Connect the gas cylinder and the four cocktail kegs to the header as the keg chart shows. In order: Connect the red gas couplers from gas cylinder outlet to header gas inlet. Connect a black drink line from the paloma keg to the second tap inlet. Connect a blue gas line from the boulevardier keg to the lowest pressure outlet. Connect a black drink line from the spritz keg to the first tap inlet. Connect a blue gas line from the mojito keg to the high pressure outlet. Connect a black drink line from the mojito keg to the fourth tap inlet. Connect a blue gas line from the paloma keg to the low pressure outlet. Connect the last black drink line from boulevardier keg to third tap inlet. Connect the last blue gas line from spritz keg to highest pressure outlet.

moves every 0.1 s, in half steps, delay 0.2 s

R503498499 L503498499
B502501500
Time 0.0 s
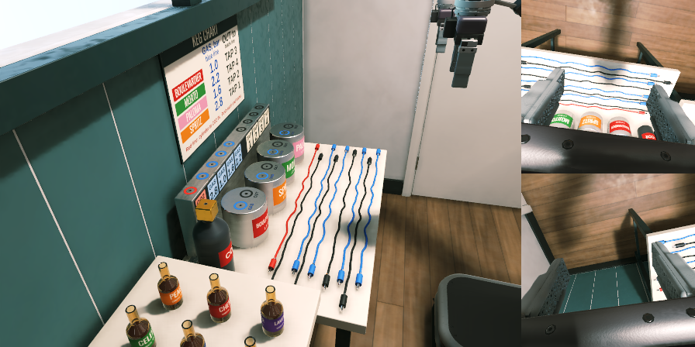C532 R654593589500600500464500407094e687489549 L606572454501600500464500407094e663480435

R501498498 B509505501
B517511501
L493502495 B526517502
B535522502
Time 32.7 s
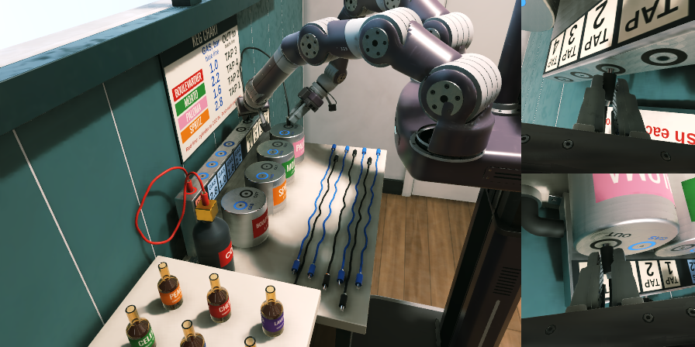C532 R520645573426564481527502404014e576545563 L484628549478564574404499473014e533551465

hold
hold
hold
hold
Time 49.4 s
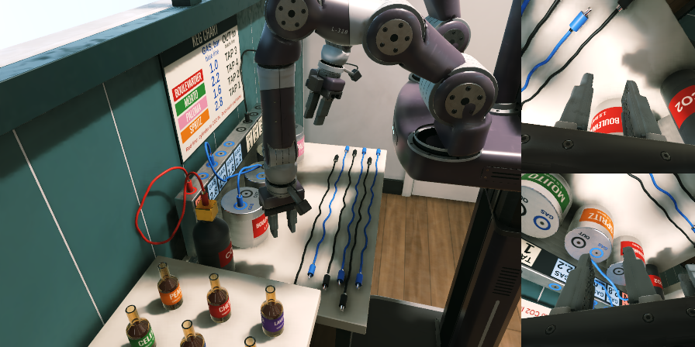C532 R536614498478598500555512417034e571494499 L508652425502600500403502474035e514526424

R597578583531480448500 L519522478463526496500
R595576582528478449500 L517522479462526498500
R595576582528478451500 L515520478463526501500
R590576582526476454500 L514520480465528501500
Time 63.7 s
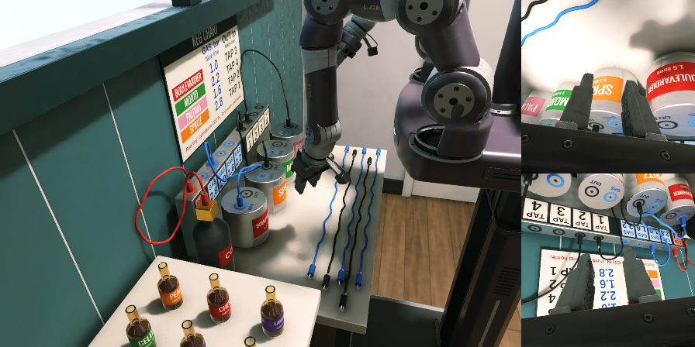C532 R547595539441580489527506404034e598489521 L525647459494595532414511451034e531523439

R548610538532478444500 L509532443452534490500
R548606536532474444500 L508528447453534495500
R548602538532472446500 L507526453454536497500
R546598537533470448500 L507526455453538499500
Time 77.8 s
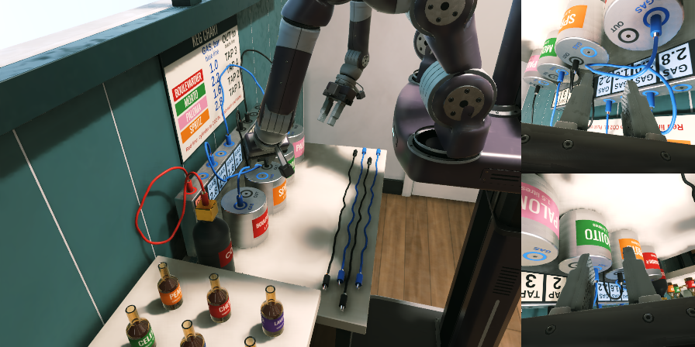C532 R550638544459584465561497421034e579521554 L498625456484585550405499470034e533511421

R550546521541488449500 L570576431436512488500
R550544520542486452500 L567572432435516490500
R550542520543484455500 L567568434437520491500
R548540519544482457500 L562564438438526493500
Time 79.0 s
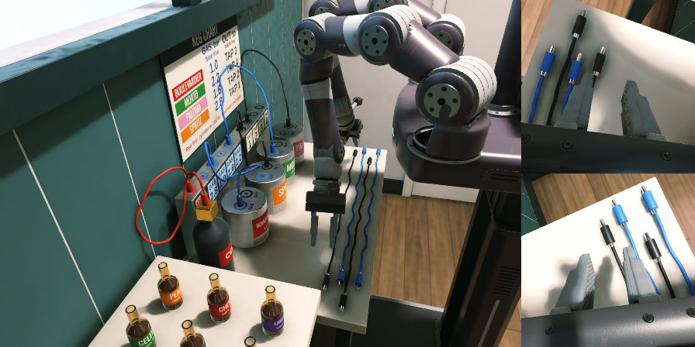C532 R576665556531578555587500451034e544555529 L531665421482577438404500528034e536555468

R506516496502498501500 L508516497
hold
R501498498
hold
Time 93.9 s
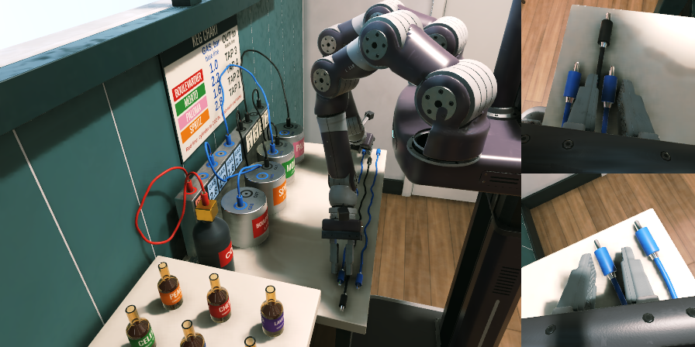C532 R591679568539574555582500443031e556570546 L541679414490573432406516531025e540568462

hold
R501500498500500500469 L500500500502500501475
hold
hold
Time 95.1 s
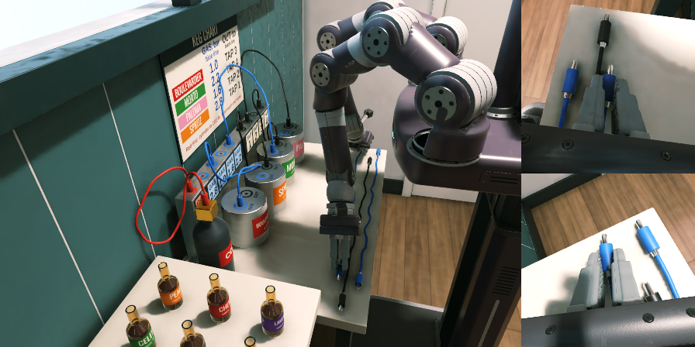C532 R588674567539577551580500439014e555563545 L539673417493576436404513526015e538559460

R456444485476538529500 L461426541539456515500
R451450488477534532500 L452428546540458518500
R446454490478532534500 L446430550542460518500
R442456490478530539500 L438430555544464519500
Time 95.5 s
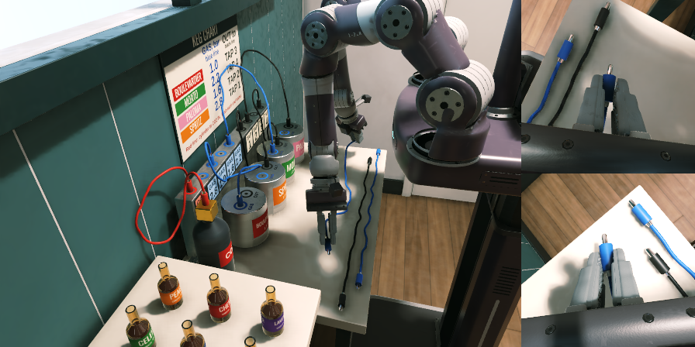C532 R580663564533590528562502421014e559542549 L531657426500591458400499498015e534535448

R436460492480530541500 L431430557545466522500
R435462492480528541500 L426428557546468524500
R432462493479524543500 L423424560547470527500
R429462494481522544500 L422422562546474524500
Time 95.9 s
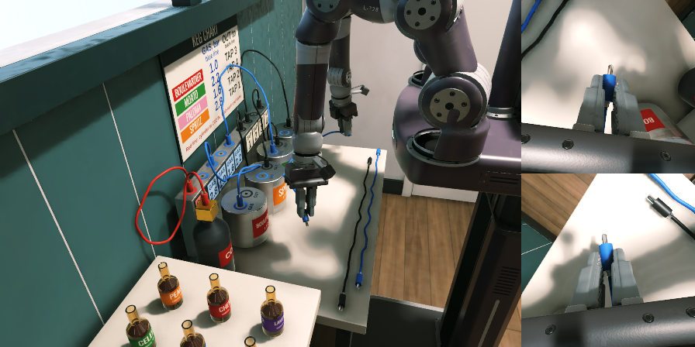C532 R567654562511599510543504410014e566529550 L517643438492599489405489471015e536518436

R429462496482522547500 L419418565548478525500
R427460495484520547500 L418422569546482524500
R427458495483518549500e522490500 L416428573546486524500e512484481
R422458496485516550500 L417442581545490522500
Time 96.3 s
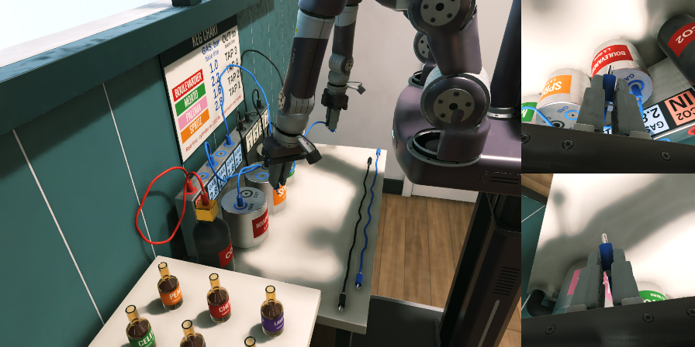C532 R552647561480598498528503404014e574523551 L500627452474595518414486451015e539508430

R420460497487516551500 L418456590545492517500
R415464497489514551500 L419476599544496515500
R412468496489512551500 L422492603542500514500
R408474494492510548500 L426504602536502512500
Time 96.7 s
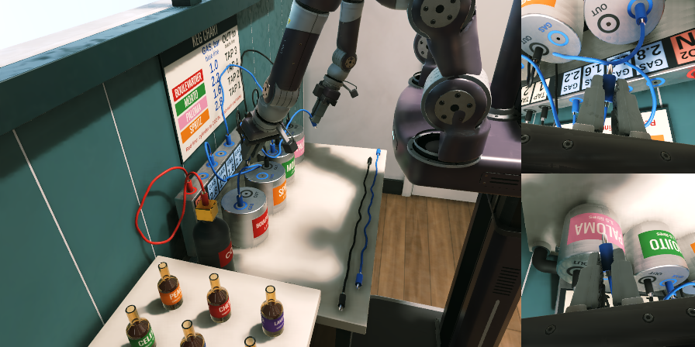C532 R536639560448585493516501401014e576523551 L482618471461581543419492442015e537510431

R408482494495508541500 L432510598531500508500
R426492493498504527500 L449512577519500505500
R448498495 L468510550
R476500495 L486504525
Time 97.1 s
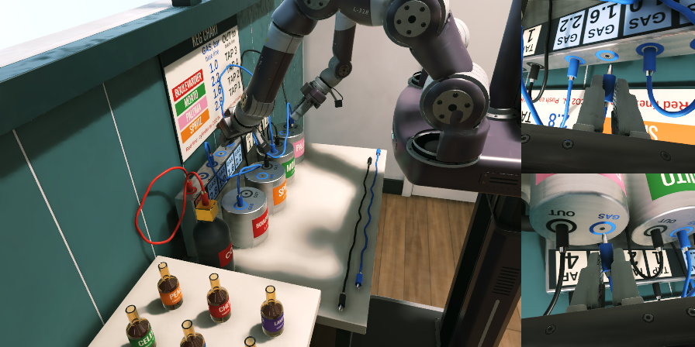C532 R517636559427568492510500401014e571530551 L468619490456568559419499441015e528522437

hold
hold
R501498498
hold
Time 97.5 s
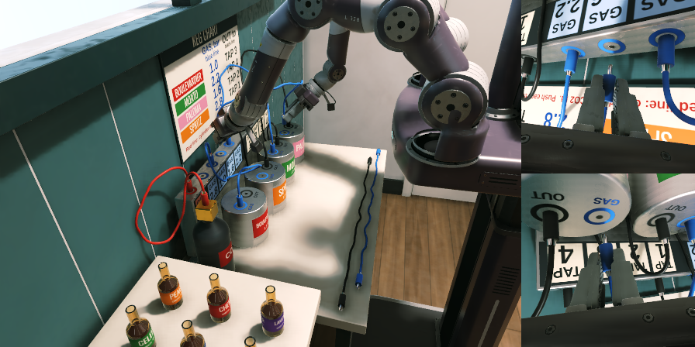C532 R514636559426567493510500401014e570531551 L466620494456567559419499441015e527524439

Re512506479
hold
Re512504481 L503500497
hold
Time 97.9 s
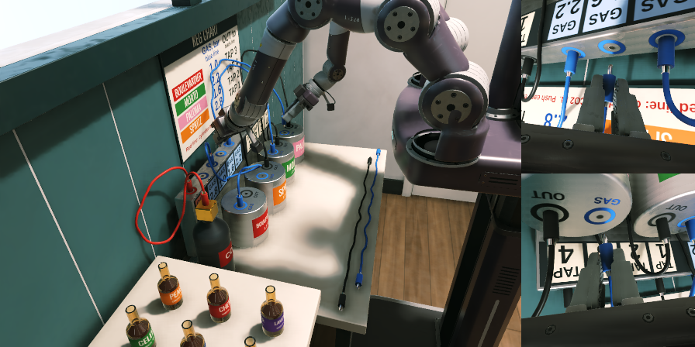C532 R514636559426567493510500401014e570531550 L466620494456567559419499441015e527524439

hold
hold
hold
hold
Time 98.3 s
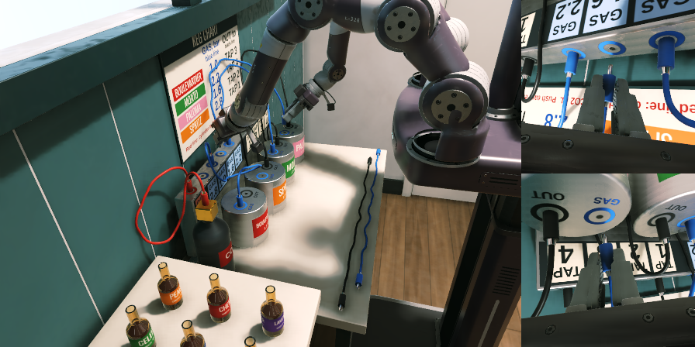C532 R514636559426567493510500401014e570531550 L466620494456567559419499441015e527524439

hold
R503504499 L501506498
R503512499 L501514498
R503518499 L502518501
R503516499 L502514501502500501500
R503508499 L503508499
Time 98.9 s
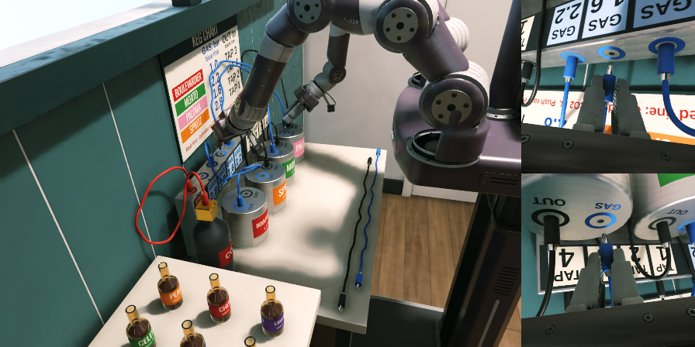C532 R514639559426567492510500401014e570533551 L466623494456567559419499441015e526527440

hold
hold
hold
L501498498
hold
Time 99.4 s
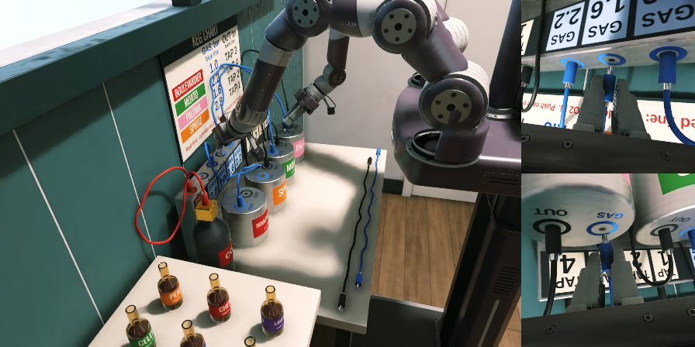C532 R514640559426567493510500401014e569535551 L466624494456567560419499441015e526528440

R501498498 L501496498
hold
hold
hold
R501500498 L503502499
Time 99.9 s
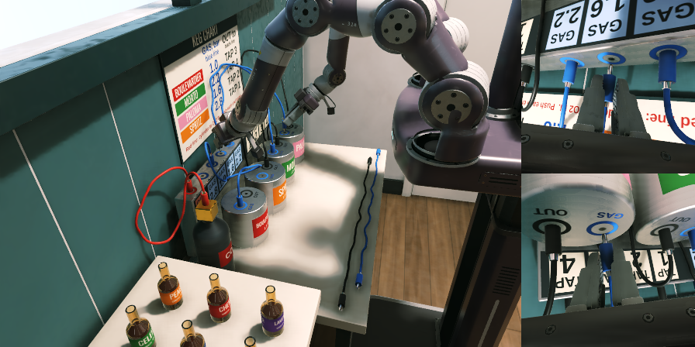C532 R514640560426567493510500401014e569535551 L466624494456567560419499441015e526527440

R501504498 L503506499
R501510498 L503510499
R501514498 L501512498
R501516496 L501516498
R501516498 L501516498
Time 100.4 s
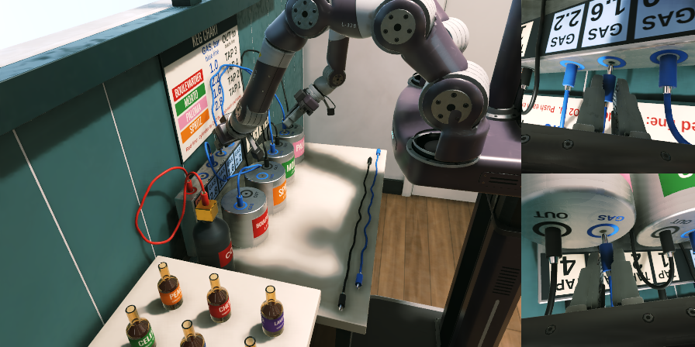C532 R514642560426567492510500401014e569537552 L466626494456567560419499441015e525529441

L503512499
R501512496
L503510499
hold
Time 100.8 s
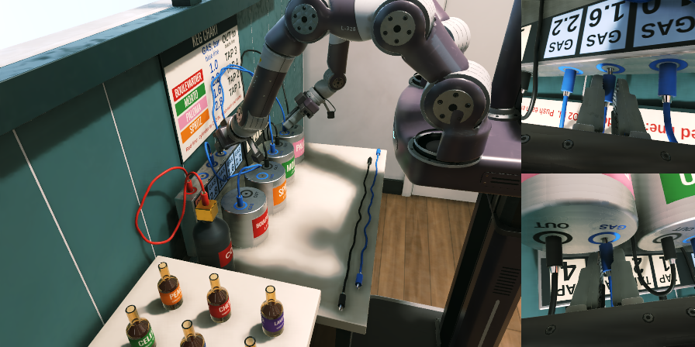C532 R514643560425566493510501401014e568539552 L466627494455566560419499441015e525531441

L503510499
R501516496 L503520499
R501526496 L503532497
R501532496 L503540497
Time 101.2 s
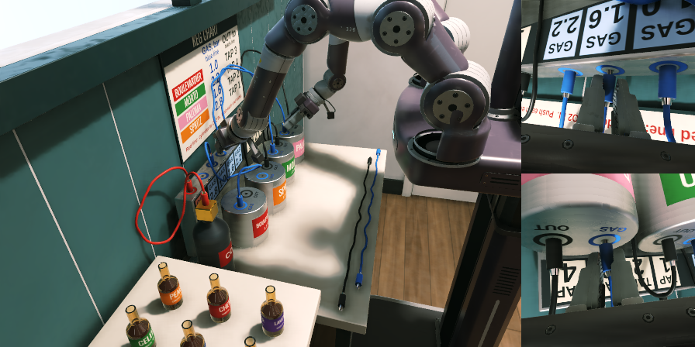C532 R514644560425566493510501401014e568539553 L466628494455566561419499441015e524532441

R501538496 L503546497
R501538496 L503548499
hold
hold
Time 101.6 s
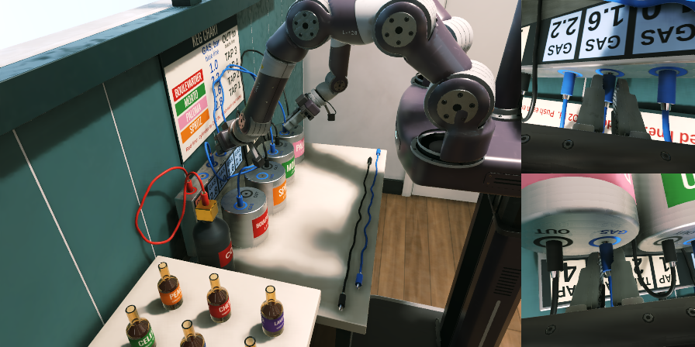C532 R514644560423563493510502401014e568542554 L466629494454563563419499441015e523535441

hold
hold
R501516496 L503522497
R501504496 L503506497
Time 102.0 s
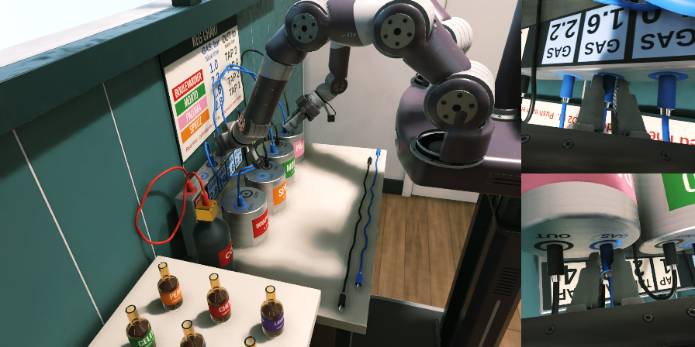C532 R514645560423563493510502401014e568542554 L466630494454563563419499441015e523535441

R501496496 L503498497
R501492496 L503492497
L503490497
hold
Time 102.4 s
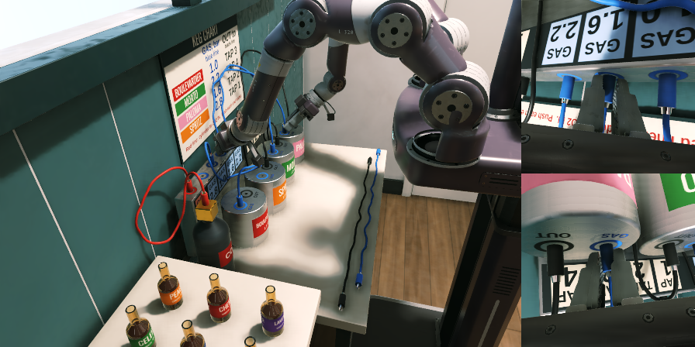C532 R514645560426567493510500401014e568540552 L466630494456567560419500441015e524532441

hold
R503496497500500500500 L504496495
hold
hold
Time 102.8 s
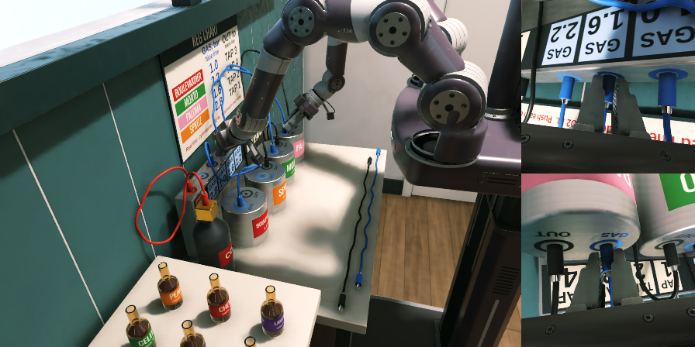C532 R514645560427568493510500401014e568539552 L466630494456568559419500441015e525532441

hold
R504496495499500502520 L504496495500500500520
hold
hold
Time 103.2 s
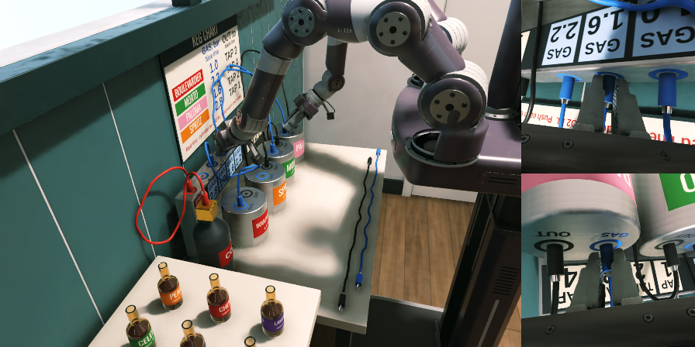C532 R514645560426567493510500401031e568539552 L466629494456567560419499441032e524532441

hold
R506494500 L505498493
R523480500 L517488479
R548468499500500496500 L535474454498500499500
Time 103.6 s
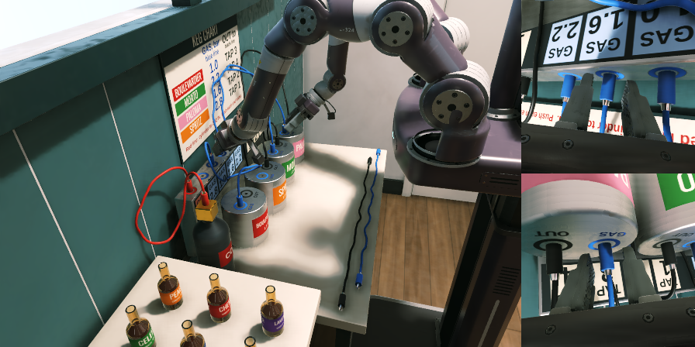C532 R515645560426567492510500401034e569539553 L466629494456567560419499441035e525531441

R580464492499498485500 L554462427495502496500
R598472484500494472500 L568458406488502491500
R603494473500490455500 L577464397478500485500
R596514469502486445500 L580478394467500479500
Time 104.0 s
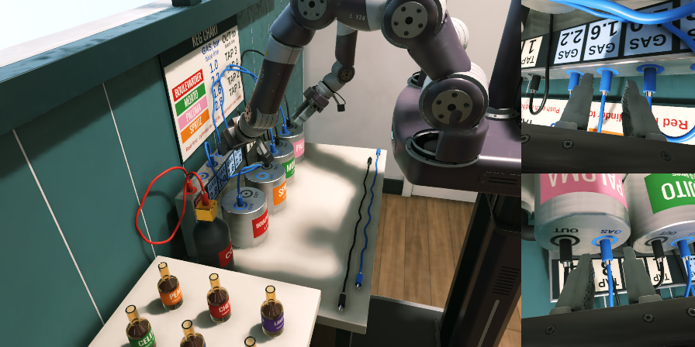C532 R529639559433574491512499401034e577528553 L476622481458571557419499442035e530520433

R588528466506482440500 L581500392460502476500
R582534465510478442500 L582522393454504474500
R576536465514474443500 L583544397450504474500
R573536466515472444500 L581560401448506473500
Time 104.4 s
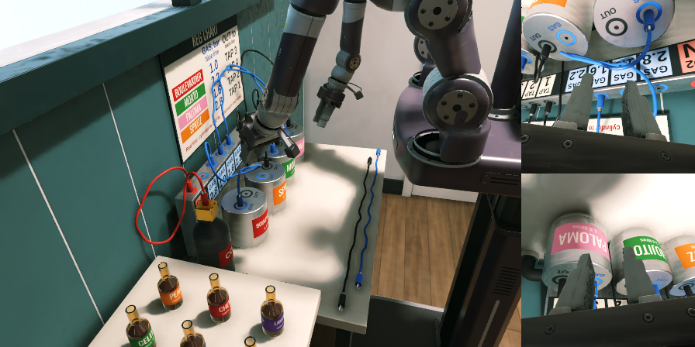C532 R548643552467594489523496403034e575521549 L493621459471588537418497443035e537507427

R571534467518470447500 L581572403446512475500
R567532470521466450500 L579576406445516476500
R564530473523462453500 L577576407444520478500
R563530475522460455500 L576574409443524480500
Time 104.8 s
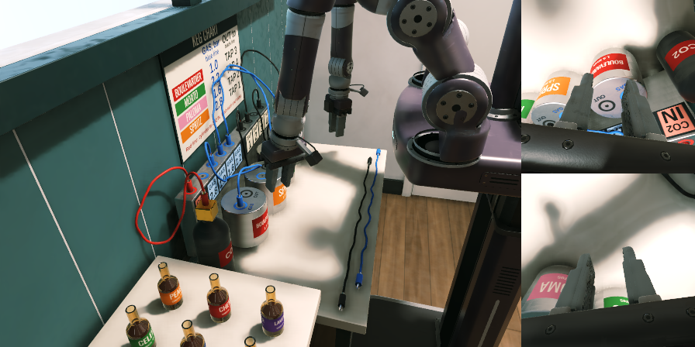C532 R562650546505600498542496409034e563524544 L509634440489599504413492452035e531509431

R560528478522458459500 L573570410444530483500e465580557
R555528480523456462500e434562442 L571568416446534485500e472592562
R549526485525454464500e433570435 L565564422449538487500e481602566
R544526487525452469500 L562564430453542488500e488612570
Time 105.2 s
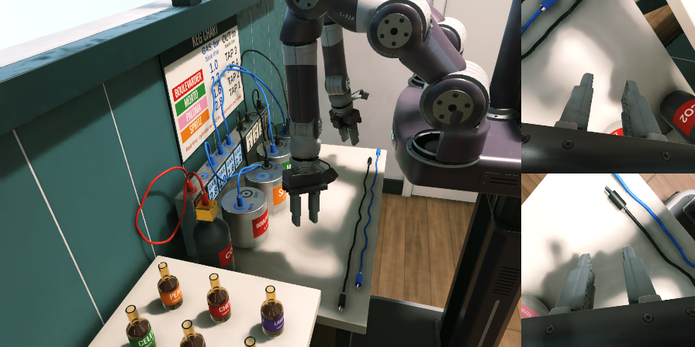C532 R573656542531593519565494424034e551534534 L523649422499594467404490474035e524524441

R539526489523450473500 L556560438459546490500
R536528490521450474500 L552558449463550490500
R533528491519448478500 L547556461469554492500
R531532493515456482500 L541552471477550493500
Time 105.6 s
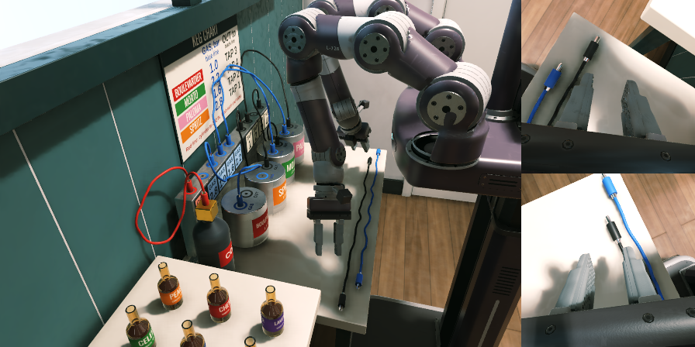C532 R581662540538580546586489450034e540550519 L534661409491581442401495509035e524548455

R530534490510476491500 L533542483488530498500
R525530490503492497500 L525532490496512499500
R513516494 L515516495
R505504498
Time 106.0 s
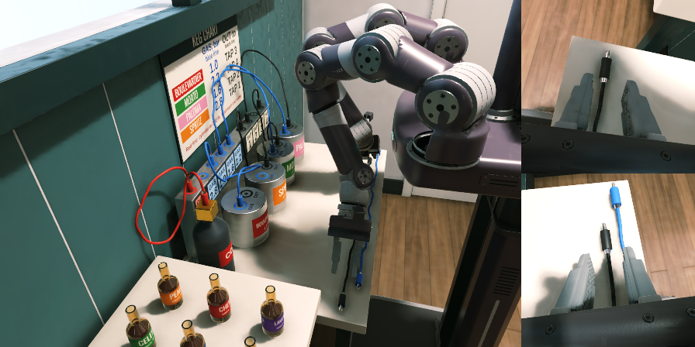C532 R587669539533573560593484468034e538566507 L541670405479574437405500532035e533566465

R501500498
hold
R502502505499500502491 L498502493500500500494
R508512524 L491512479
R512522541500498500500 L485522466
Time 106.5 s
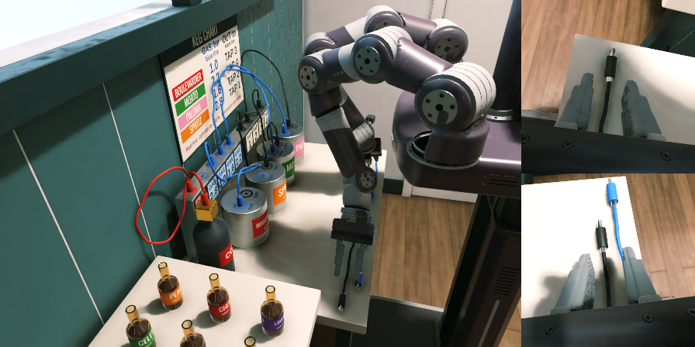C532 R588670539533573560593484468034e538567508 L542671405479575437405500532031e532566464

R516526547 L484526457499500502500
R515524538 L487524463
R511522521 L495524479
R504520506 L500520494
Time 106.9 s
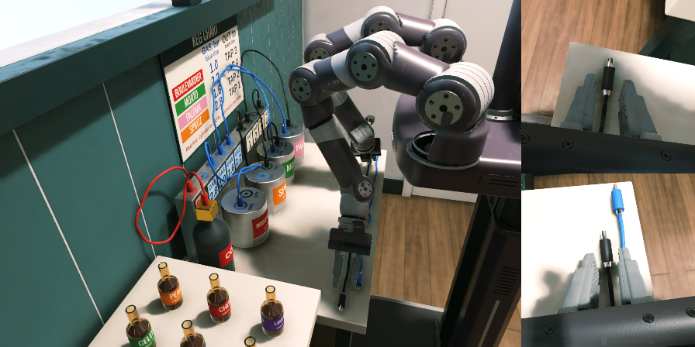C532 R590675547533573560594484468025e542572523 L539676398479575437405500532029e524573454

R500516500 L501516498
R501508498 L500510500
R501502498
hold
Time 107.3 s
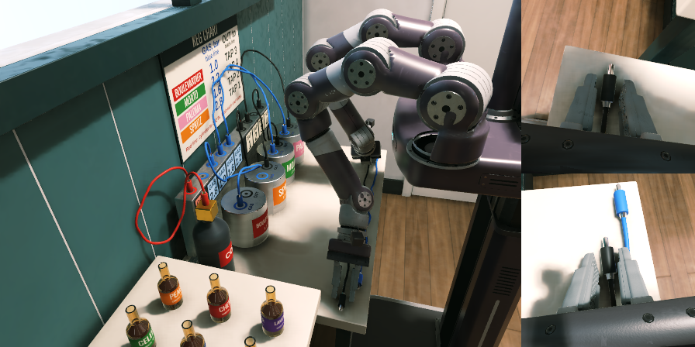C532 R591679549532573560594484469025e543575524 L538680396478574437405500532029e524576453

L500502500500500500500
hold
hold
R503500499500500500475 L500502500502500501472
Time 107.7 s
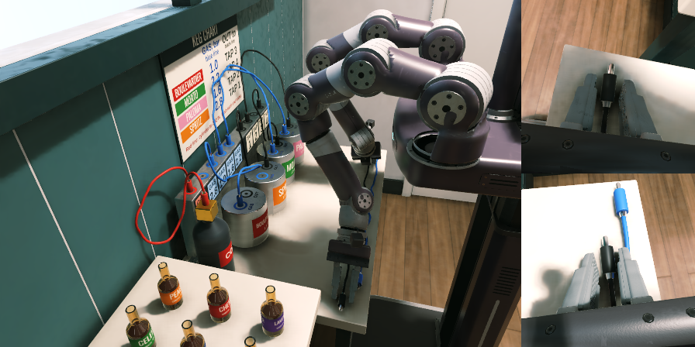C532 R591679549532573560594485468025e543575524 L538680396478574436405500533029e524576453

hold
L500502500
hold
hold
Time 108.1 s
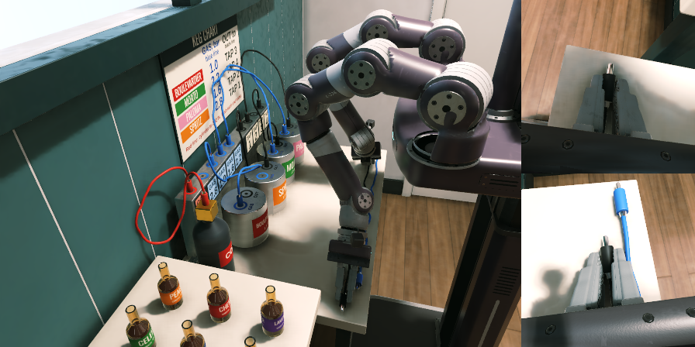C532 R591679549532573560594485469014e543575524 L539680396479574436405501532014e524576453

hold
R499482497497500501500 L493482506
R493458495497506503500 L486464514502496501500
R486430492492522510500 L488448519507476498500
R478412489486540518500 L488442525514454497500
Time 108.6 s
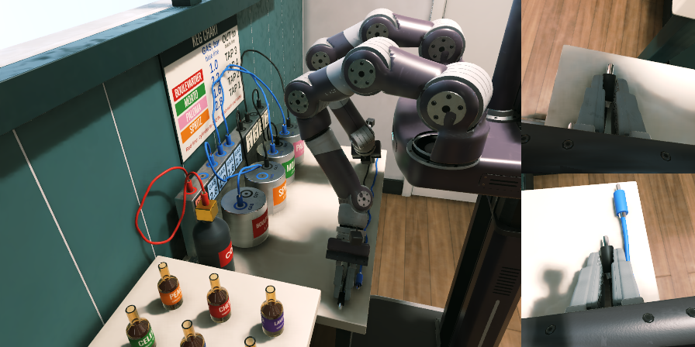C532 R590675548532574559593485468014e543571524 L537677398479575437405500532014e524572453

R466408493484550526500 L486442531522444498500
R455416500485550533500 L484448537527442497500
R443426510487546538500 L480452540532446500500
R433434517489544541500 L478456545536448501500
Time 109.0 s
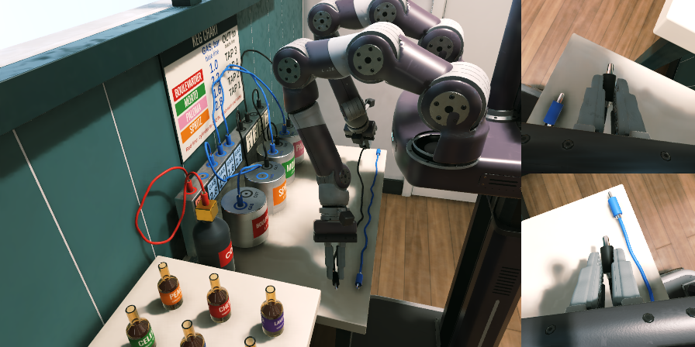C532 R583658547533585540581496442014e548542531 L534665404501583444400499497014e517550445

R424442524488542542500 L477458549540452503500
R416448529487540544500 L473460554543454506500
R407450535486536546500 L467460558546456509500
R402448537486532548500 L465460562548458510500
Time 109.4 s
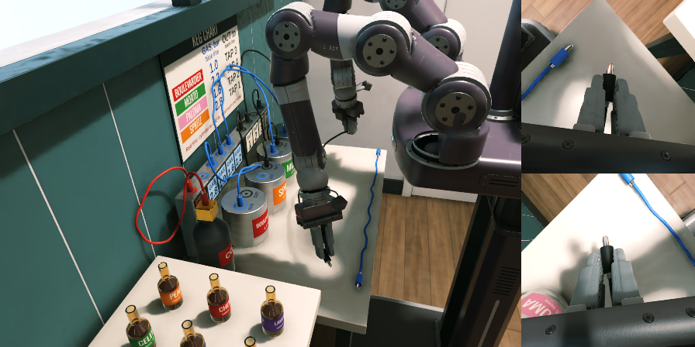C532 R567645551516596525559511420014e560521536 L529657415514595472407503463014e516532433

R397444539482530551500 L462456565551462513500
R394442540480526550500 L459456568552464516500
R392440542480522552500e546486503 L455454573551468522500e509478471
R390438541480518552500 L449452577550472526500
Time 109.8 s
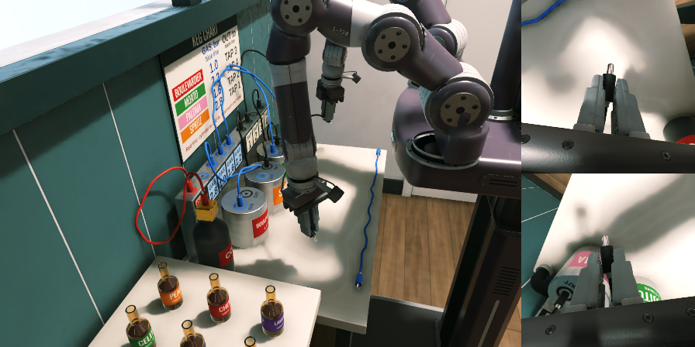C532 R546635559486598512535516408014e570512538 L520648428508599508420511441014e519521422

R387440536479512550500 L435456580547476533500
R383442532479506550500 L428460586547480540500
R376452521477500549500 L420470591541484548500
R372462508477494547500 L411480590534488552500
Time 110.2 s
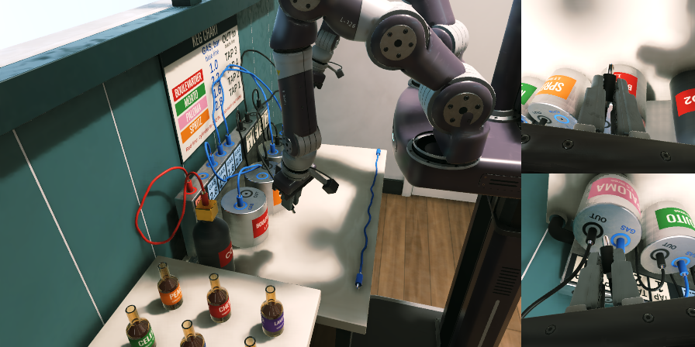C532 R523623566455589500521511403014e575513540 L508639445483590539429516432013e520518421

R373476491476490544500 L411494586523492552500
R379486479476488540500 L416504579514494548500
R406496476485490527500 L436508561507496531500
R439500481 L457508544
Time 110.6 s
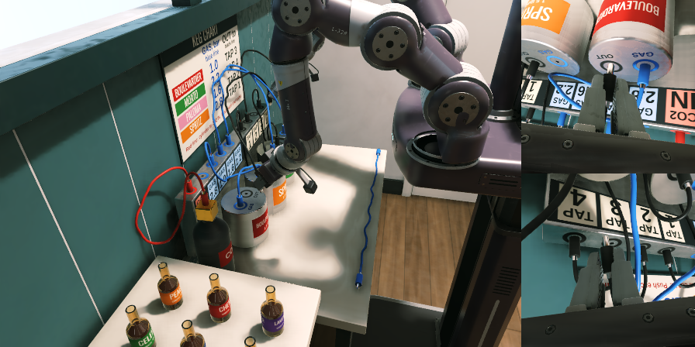C532 R497618565431571483525501403014e568523545 L489638463451571551430503429013e518527432

R471498487 L479504520
hold
R500498496 L503498499
hold
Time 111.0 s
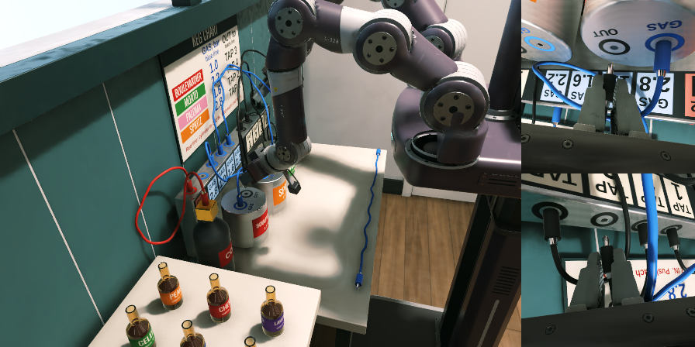C532 R489618563428567480527500404014e565527545 L483639469447567552430500428013e517531436

hold
hold
R501498496500500500500 L501500496
hold
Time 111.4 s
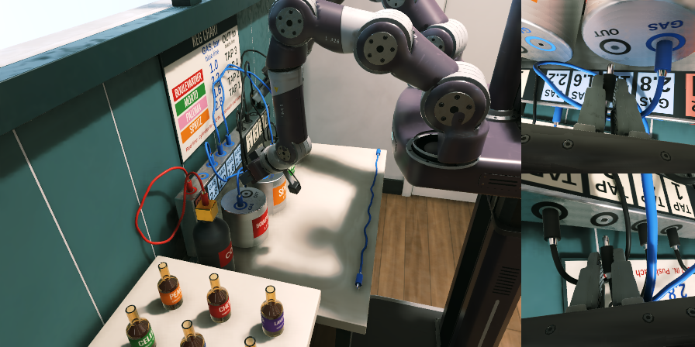C532 R489618563428567480527500404014e564527545 L483639469447567552430500429013e517531437

hold
hold
R500504496 L501506496
R500512494 L500512496
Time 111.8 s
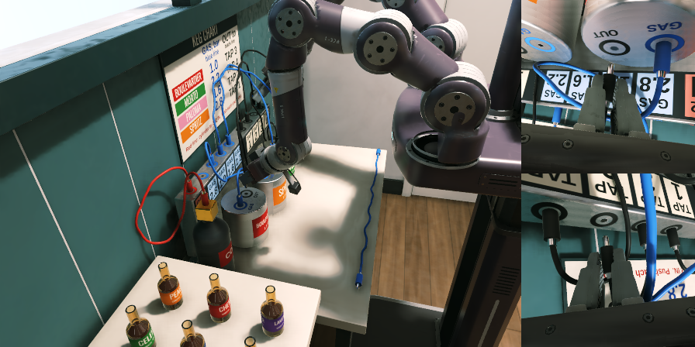C532 R489618563428567480527500404014e564527545 L483639469447567552430500429013e517531436

R500516494 L499514497
R500514496 L501514498
R501508496
hold
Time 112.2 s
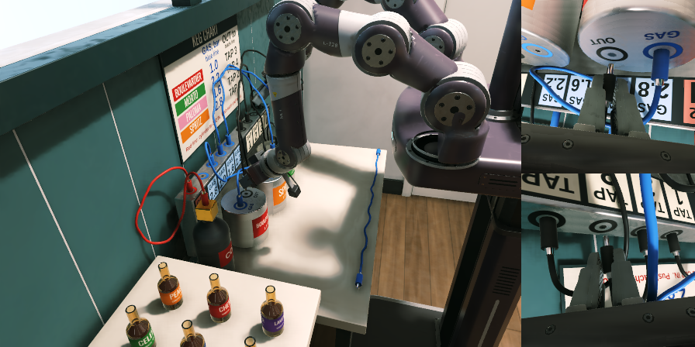C532 R488621563428567480527500404014e563530545 L483642468447567552430500429013e516534437

R501498498 L501498498
hold
R501498498
R501500498 L501502498
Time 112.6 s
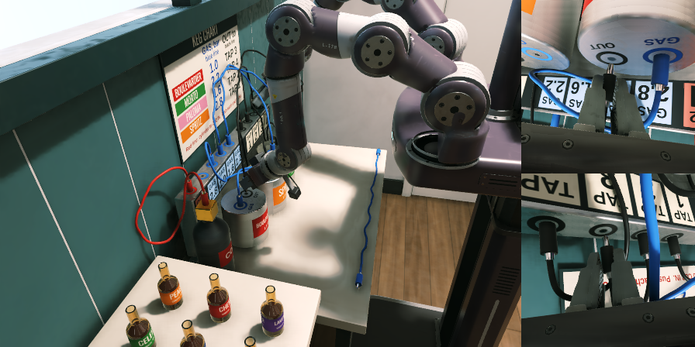C532 R488622562428567480527500404014e563530545 L483643468447567552430500429013e516534437

R502504501 L501506498
R502510501 L501510498
R501514498 L503514499
R501516496 L503516499
